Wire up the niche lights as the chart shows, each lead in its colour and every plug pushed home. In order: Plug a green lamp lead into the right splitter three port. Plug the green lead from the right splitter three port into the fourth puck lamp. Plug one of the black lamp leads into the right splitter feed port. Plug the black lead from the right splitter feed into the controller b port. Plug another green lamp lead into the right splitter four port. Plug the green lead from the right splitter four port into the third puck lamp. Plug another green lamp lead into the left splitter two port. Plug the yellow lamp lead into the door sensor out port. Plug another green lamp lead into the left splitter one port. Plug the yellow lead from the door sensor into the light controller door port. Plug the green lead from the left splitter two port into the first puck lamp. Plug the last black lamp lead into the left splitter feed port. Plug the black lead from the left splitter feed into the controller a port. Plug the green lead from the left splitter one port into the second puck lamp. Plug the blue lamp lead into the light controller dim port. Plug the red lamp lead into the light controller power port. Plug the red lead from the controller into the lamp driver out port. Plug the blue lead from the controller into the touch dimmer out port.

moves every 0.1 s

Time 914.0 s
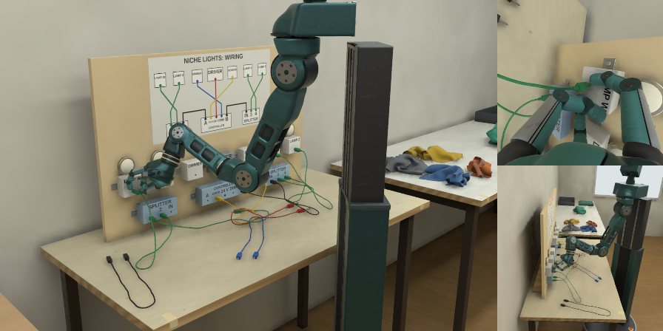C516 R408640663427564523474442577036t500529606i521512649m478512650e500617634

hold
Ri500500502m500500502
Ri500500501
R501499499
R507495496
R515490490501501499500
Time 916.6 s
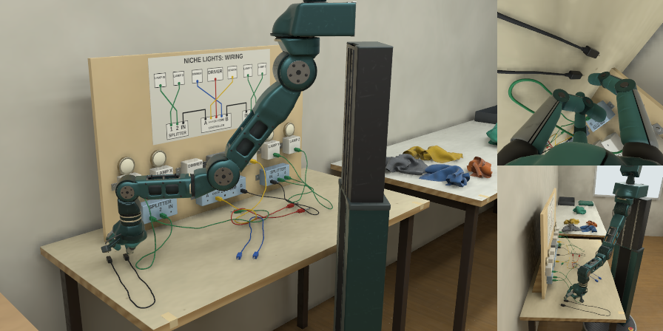C516 R405674626472576558466435568034t500529606i521512652m480512652e480608613

R500518500
R500516499500499500500
R500511499
R500506500
hold
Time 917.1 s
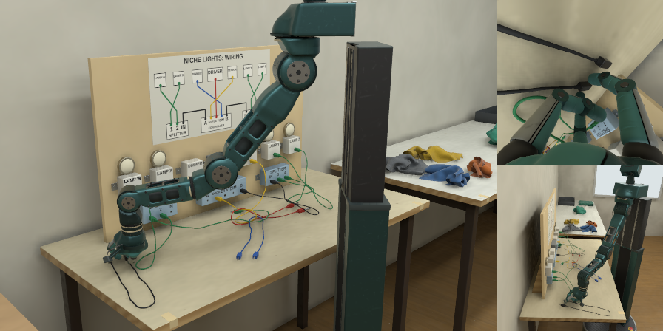C516 R405681626471576558465435568034t500529606i521512652m480512652e479607612

hold
hold
Ri492495500m509495500
Ri482490491m519489490
Ri481489489m519489489
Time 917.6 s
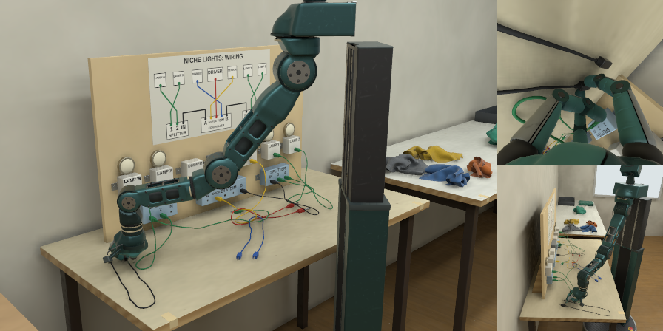C516 R405681626471576558465435568024t500529606i514508651m487508651e479607612

Ri481489488m519489488
Ri482489487m518490487
hold
hold
hold
hold
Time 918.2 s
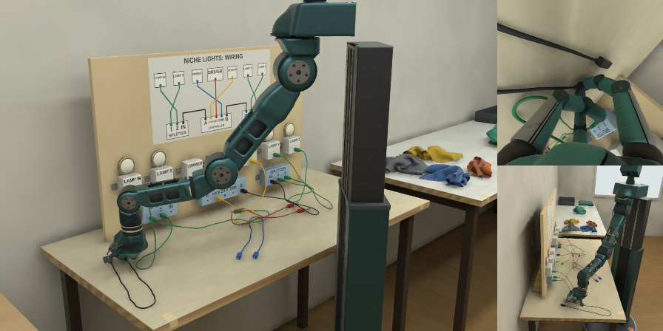C516 R405681626471576558465435568021t500529606i512507649m489506649e479607612

R502495499
R506490498
R517486496499499501500
R529483495499498502500
R542483496499497503500
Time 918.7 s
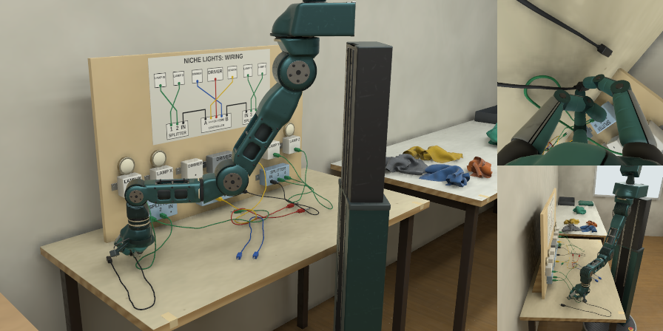C516 R412675624469577556465436568021t500529606i512507649m489506649e489614613

R551484499499496503500
R558485507500495503500
R561486516500493503500
R558488531501492501500
R549489544502492500500
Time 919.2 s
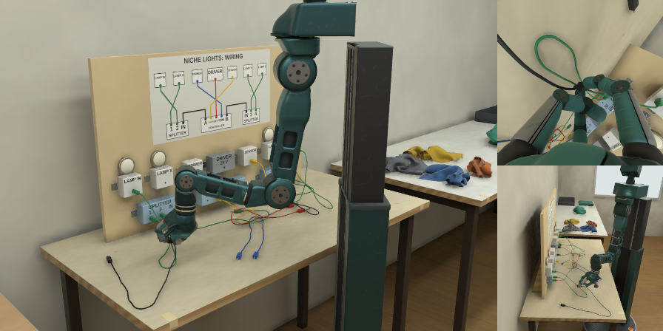C516 R438668628459576551462435566021t500529606i512507649m489506649e523624618

R535491555503493499500
R520494563503493498500
R503498567503494498500
R490502568504495498500
R480506564504497498500
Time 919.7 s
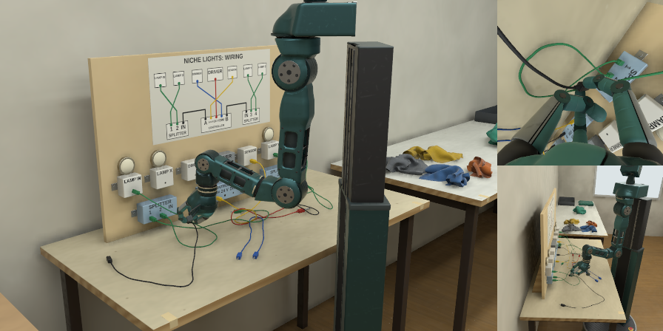C516 R449665663454574548451433557021t500529606i512507649m489506649e526624620

R474508557503498498500
R477507541
R483505525
R489503513
R493500508
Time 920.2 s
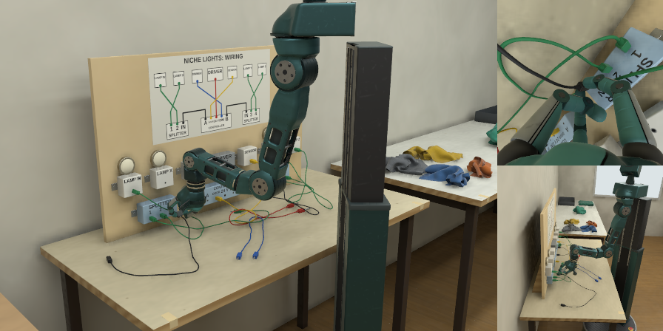C516 R438668682454574549449433554021t500529606i512507649m489506649e512622630

R494499506
R495500506
R495500506
R495500506
hold
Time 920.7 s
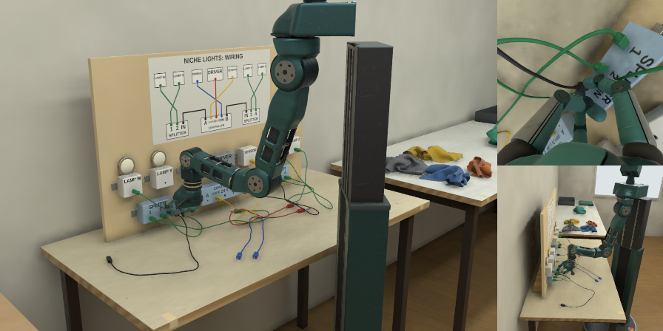C516 R436668685454574549449433554021t500529606i512507649m489506649e509621632

hold
R497500502
hold
hold
R495500505
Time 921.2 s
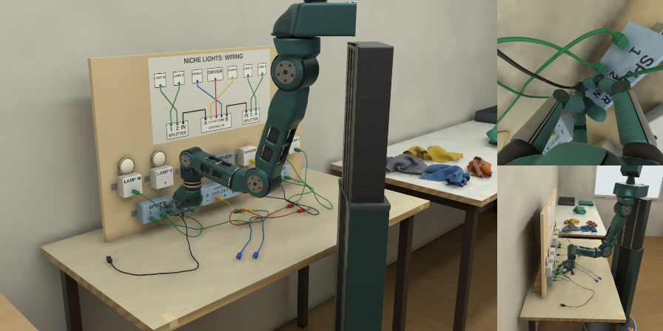C516 R436668685454574549449433554021t500529606i512507649m489506648e509621632

R491500510
R487499513
R486499514
R485499515t500500499
hold
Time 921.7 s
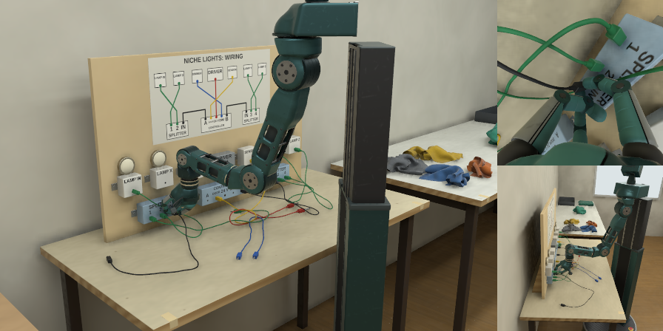C516 R433668688454574549449433554021t500529606i512507648m489507648e505619635

R496500503
R502500497t500500501
R503500496
R503501496
hold
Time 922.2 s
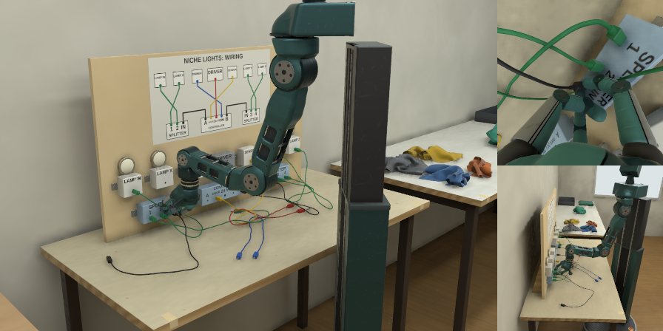C516 R433668688454574549450433554021t500529606i512507648m488507648e507620633

hold
R501500498
R497500503
R494500507
R493500507
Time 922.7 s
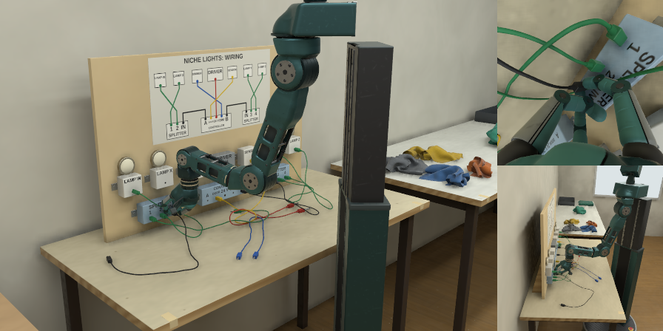C516 R433668688454574549449433554021t500529606i512507648m488507648e505619634

R494500506
R495500504
R497500502
hold
R497500502
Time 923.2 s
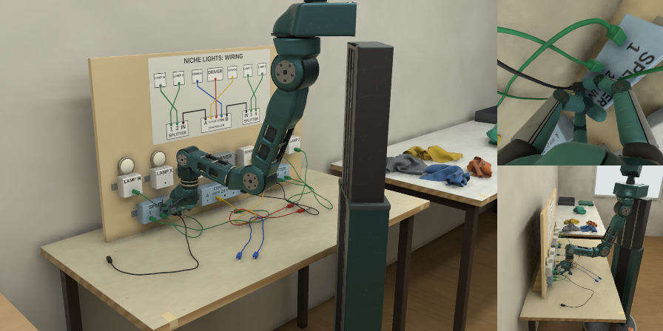C516 R433668688454574549449433554021t500529606i512507648m488507648e506619634

hold
Rt500500499
Rt500500498i499499497m502499497
Ri509505498m491505498
hold
Rt500500501i509505498m491505498
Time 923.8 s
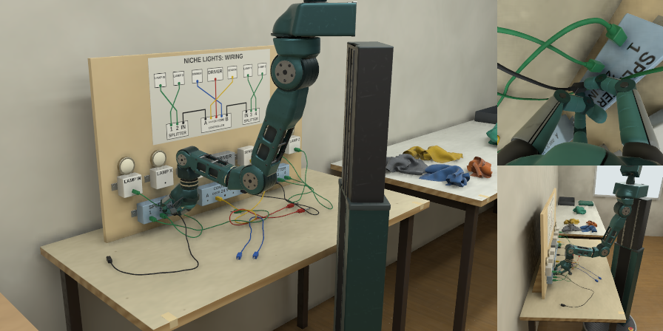C516 R433668688454574549449433554026t500529605i514508645m484509646e505619634

Ri510506498m490506498
Rt500500502i512507501m487507501
Ri510506504m485509503
Ri506503505m487508506
Ri502501504m493504505
